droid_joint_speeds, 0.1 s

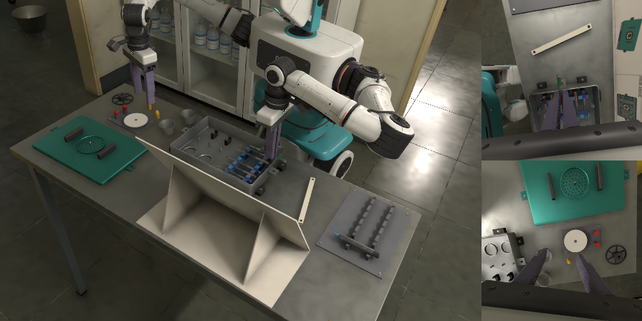R joints 131 51 -120 97 -65 91 -134, 456 -294 985, 0 0 -100, -12 -99 0, 70. L joints 101 42 -79 123 -73 101 5, 339 145 952, -1 1 -100, 98 19 0, 6. Torso joints 277. Base. Camera 1078 686 1714, -56 -50 -66, -70 72 5

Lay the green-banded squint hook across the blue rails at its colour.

[0.00, -0.01, 0.00, 0.00, 0.00, 0.00, 0.00, 0.46, -0.22, -0.58, -0.23, -0.14, -0.36, -0.26, 0.36, 1.00, 0.000, 0.000, 0.000, 0.00]
